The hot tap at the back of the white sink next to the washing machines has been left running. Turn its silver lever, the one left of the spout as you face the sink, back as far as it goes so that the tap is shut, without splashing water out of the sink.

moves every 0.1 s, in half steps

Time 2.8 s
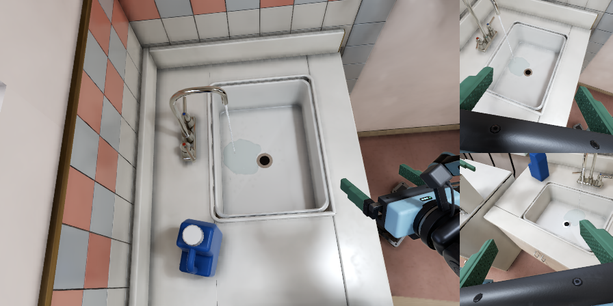C569 R594633393443557441430504572110e664668418 L552650293469565569595519526110e617652208

L500500500500500500460
L485508506502496499460
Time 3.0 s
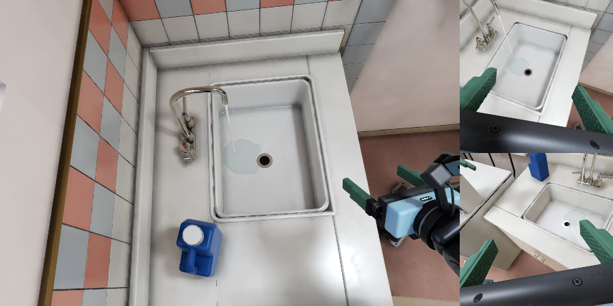C569 R594633393443557441430504572110e664668418 L551650293468565569595519526095e617652208

L464520517502490499460
L442534527502482499460
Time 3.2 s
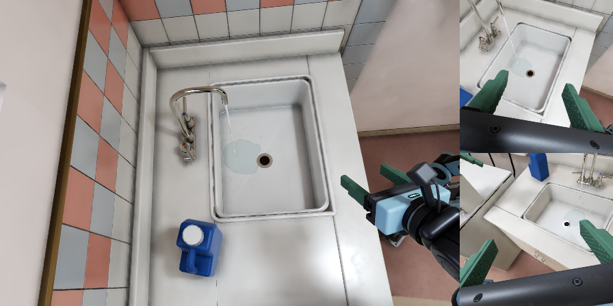C569 R594633393443557441430504572110e664668418 L547653295466565568594518530066e615651209

L424544536503476498460
L415550541505474497460e446482518
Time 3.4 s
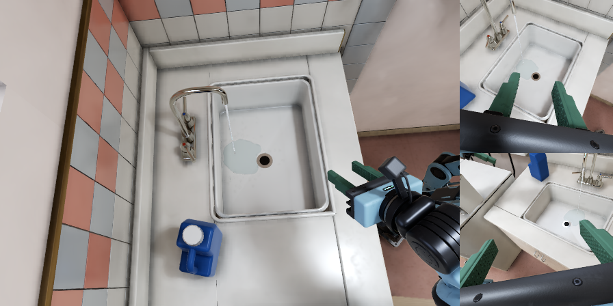C569 R594633393443557441430504572110e664668418 L538658300460564566591516539037e611648210

L413552542505472497460e441486521
L412552540505472497470e440484524
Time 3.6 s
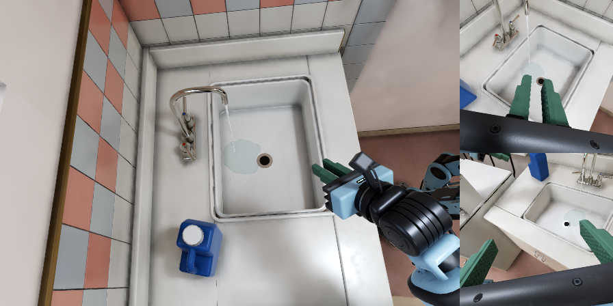C569 R594633393443557441430504572110e664668418 L529663304455563563587514548008e605647212

L414554539505472497500e437484530
L416556538503472498500e435488536
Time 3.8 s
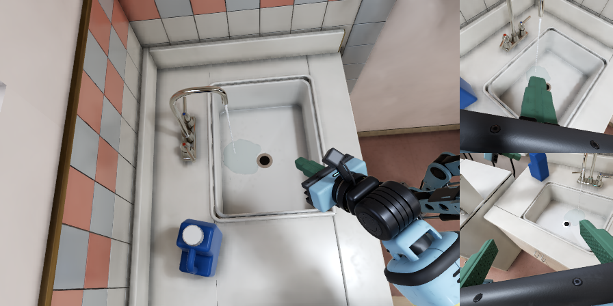C569 R594633394443557441430505572110e664668418 L520669308450563559582512556000e598645215

L416556538504472500500e434492541
L414558539504472500500
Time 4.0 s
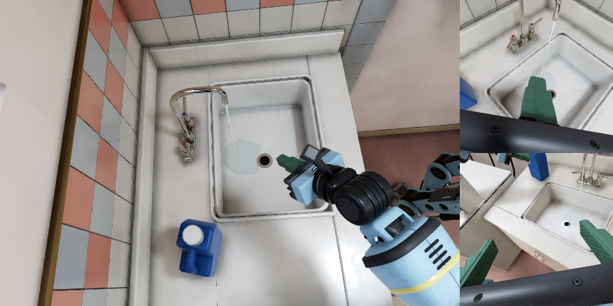C569 R594633394443557441430504572110e664668418 L511675313445562555576511564000e591644220

L415556536506472499500
L417560537505472497500
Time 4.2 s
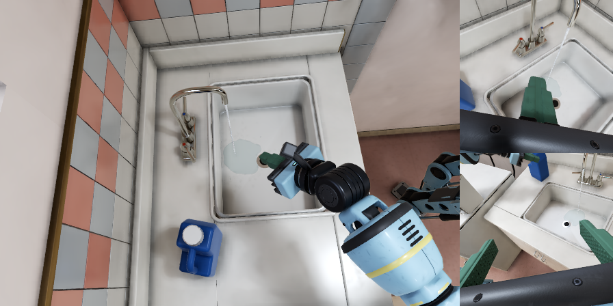C569 R594633393443557441430504572110e664668418 L504680316441562552571509570000e583644225

L419560536505472497500
L421562535504472500500
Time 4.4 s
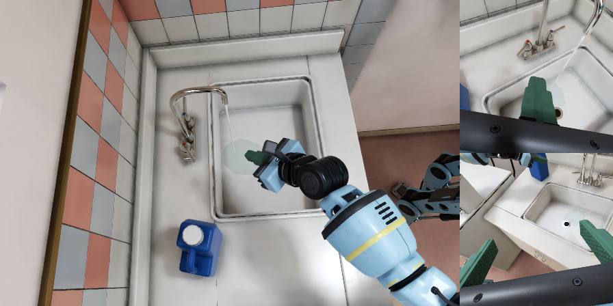C569 R594633394443557441430504572110e664668418 L494688321436562546562506578000e576644232

L421562535504472500500
L423564534505472497500
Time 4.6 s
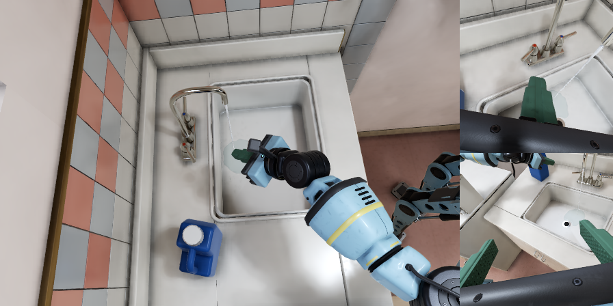C569 R594633393443557441430504572110e664668418 L486695325432561541554505584000e570644240

L423568534505472497500
L429564530504474500500
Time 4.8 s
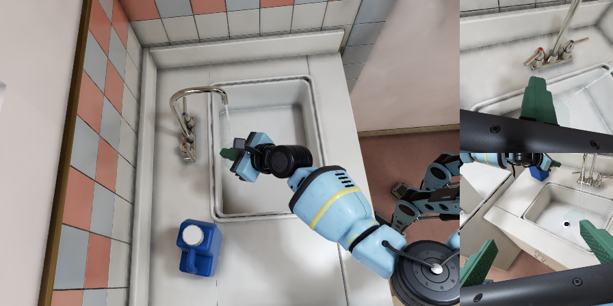C569 R594633393443557441430504572110e664668418 L478703328429562535546503589000e564646249

L439556527504476500500e464516581
L452546521504480500500
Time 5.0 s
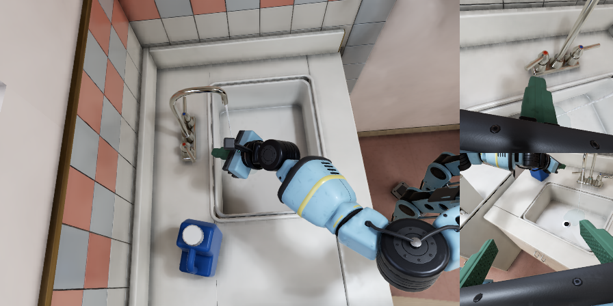C569 R594633393443557441430504572110e664668418 L472709331427561530539501592000e561648258

L464534517503486501500
L477524509502490499500
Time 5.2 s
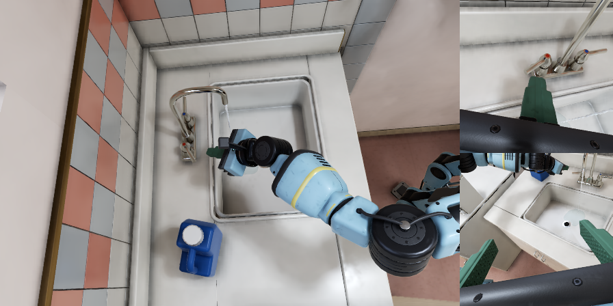C569 R594633394443557441430504572110e664667417 L469712333426561527535500594000e559650264

hold
L497500499
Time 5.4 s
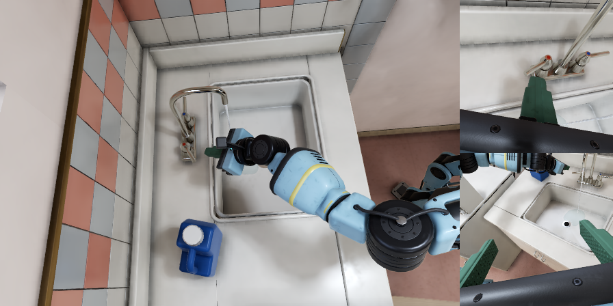C569 R594633394443557441430504572110e664668417 L468713333426561527534500594000e558650266

hold
hold
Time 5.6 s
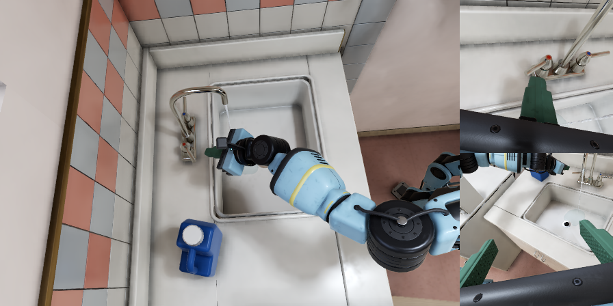C569 R594633393443557441430504572110e664667417 L468713333426561527534500594000e558650266

R500496500 L501510502499500498500e501522495
Re488504507 L502528499496500498500e503556489
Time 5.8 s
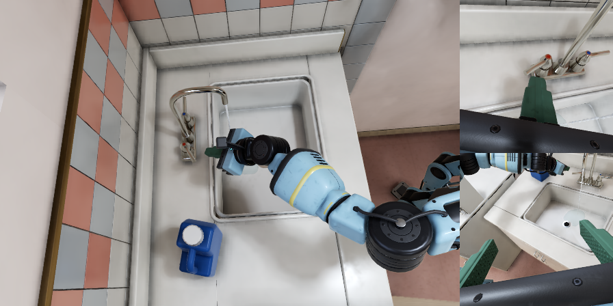C569 R594633394443557441430505572110e664667418 L468714333426562526534500594000e558652266

Re481512511 L502536496e505578485
R501498497e478512510 L499522498500500500500e507576484
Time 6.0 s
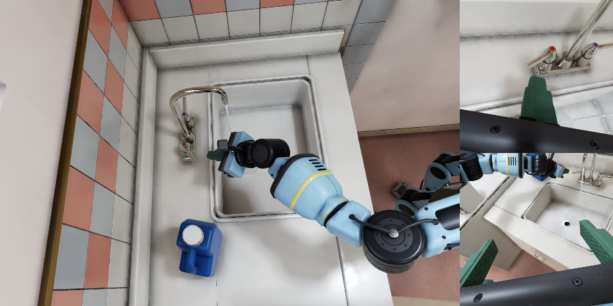C569 R594633394443557441430505572110e662669419 L468719332427563525534501594000e559660264

R501500497e482512508 Le508566486
L497488502504500502500e511552491
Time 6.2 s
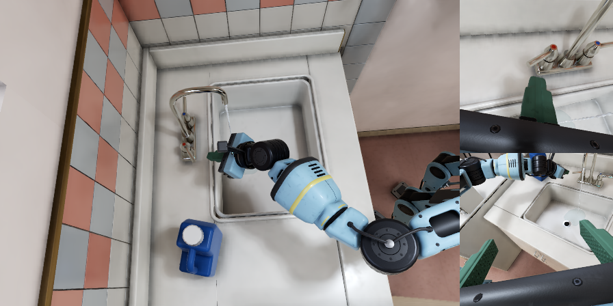C569 R594634393443557441430505572110e660670420 L468719332427563526534501594000e559668263

L497486502e510532497
hold
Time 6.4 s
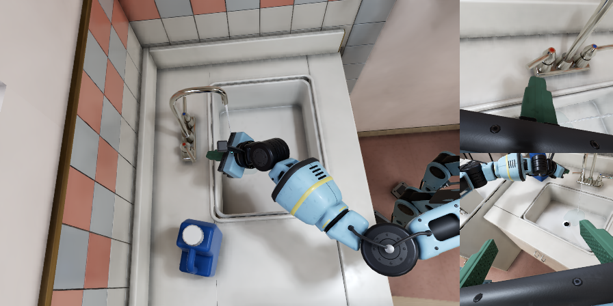C569 R594633393443557441430504572110e659670420 L468717333426562526534500594000e560671262

L498500501501500502500
hold
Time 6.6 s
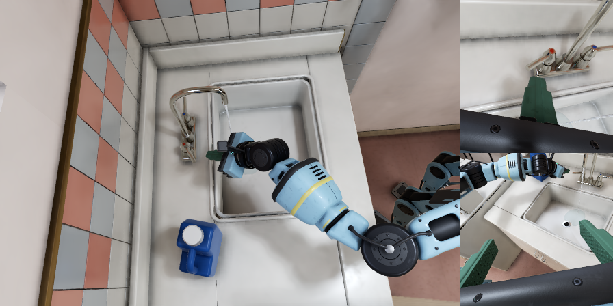C569 R594633393443557441430504572110e659670420 L468718333426561526534500594000e561672262

hold
L497508506
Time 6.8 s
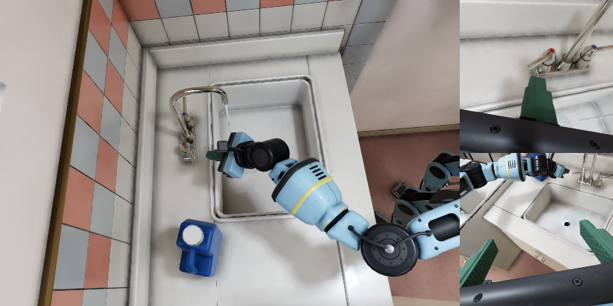C569 R594633393443557441430504572110e659670420 L468718333426561527534500594000e561672262

L493522516
L489536525
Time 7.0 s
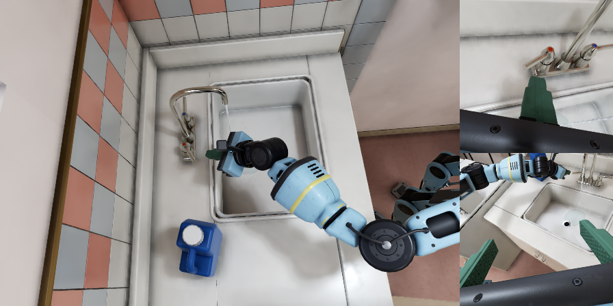C569 R594633393443557441430504572110e659670420 L467721335426561527534500594000e560673265

L485540530
L480542528
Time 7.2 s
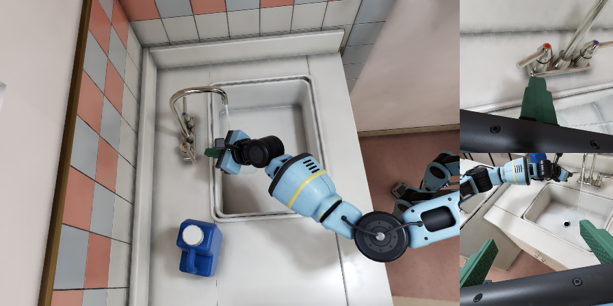C569 R594633393443557441430504572110e659670420 L465725338426561527534500594000e560676269

L475540524500500500500
L471530517
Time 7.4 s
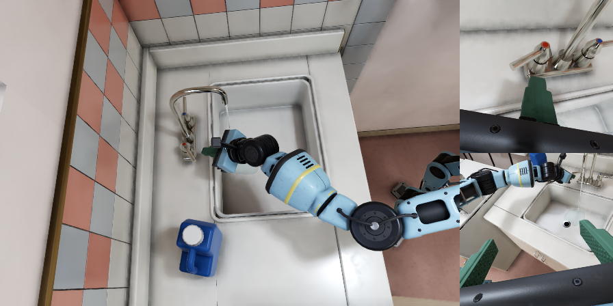C569 R594633393443557441430504572110e659670420 L462729341426562527534500594000e560679275

L470518508
L475508496
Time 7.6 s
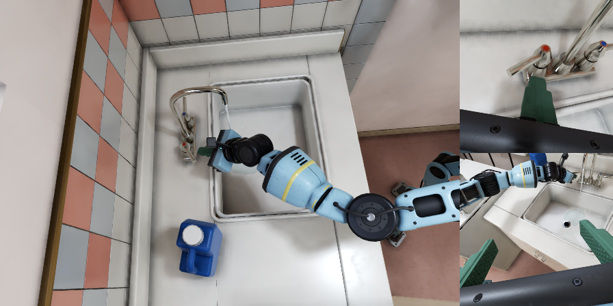C569 R594633393443557441430504572110e659670420 L459730341426561527534500594000e559680279

R500500500 L482504485
L484500481
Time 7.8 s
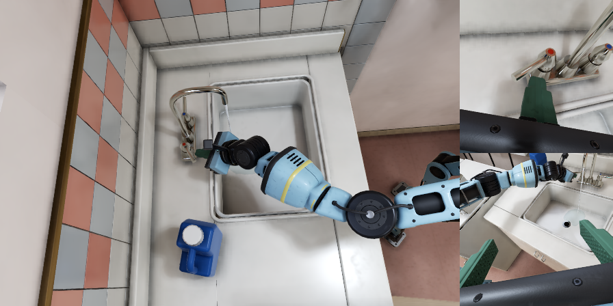C569 R594633393443557441430504572110e659670420 L457731339426561527534500594000e559680281

L483500482
L482500485
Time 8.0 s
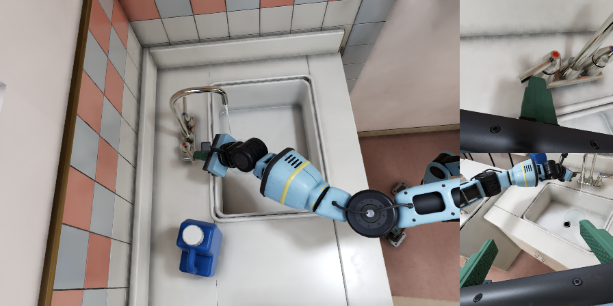C569 R594633393443557441430504572110e659670420 L456731338426562527534500594000e558679281

L476500484
L475500485
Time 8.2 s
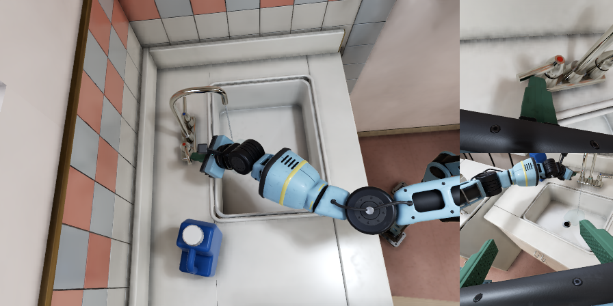C569 R594633394443557441430504572110e659670420 L453731337426561527534500594000e558679283

L477500488
L481500491
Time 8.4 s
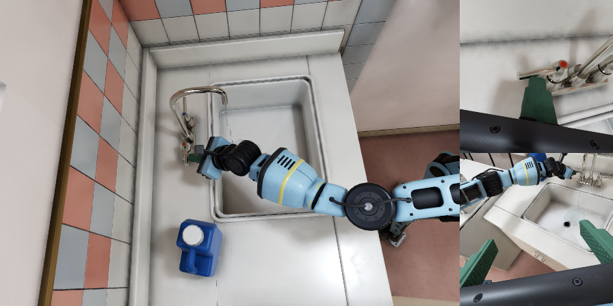C569 R594633393443557441430504572110e659670420 L451731336426562527534500594000e558679285

L483500491
L487502494
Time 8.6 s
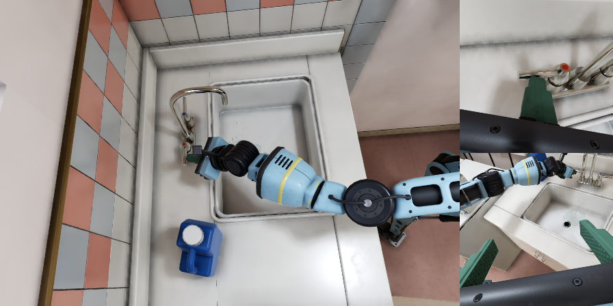C569 R594633394443557441430504572110e659670420 L450731336426562527534500594000e557678287

hold
hold
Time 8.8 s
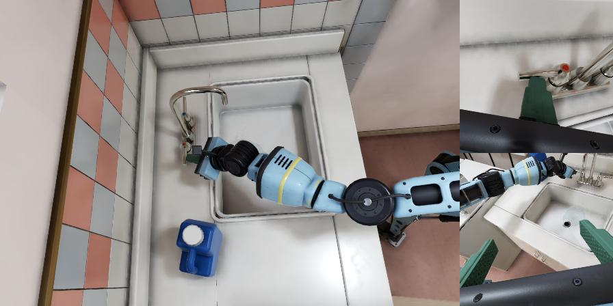C569 R594633393443557441430504572110e659670420 L450731336426562527534500594000e557678287

hold
L491500493
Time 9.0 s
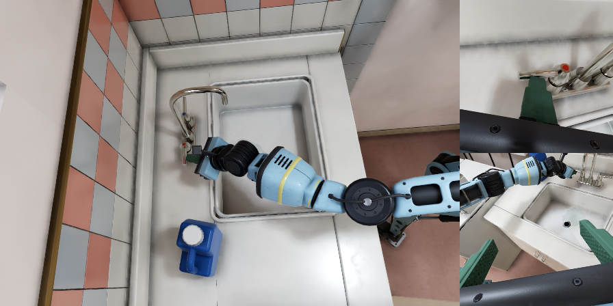C569 R594633394443557441430504572110e659670420 L450731336426562527534500594000e557678287

L490500494500500500500
L487500494
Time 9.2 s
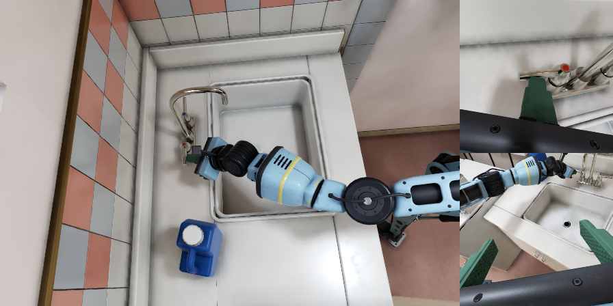C569 R594633394443557441430504572110e659670420 L450731336426562527535500594000e557678288

hold
hold
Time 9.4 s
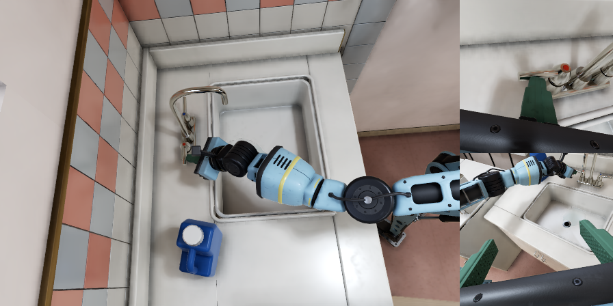C569 R594633393443557441430504572110e659670420 L450731336427562527535500594000e557678288

hold
L503490489
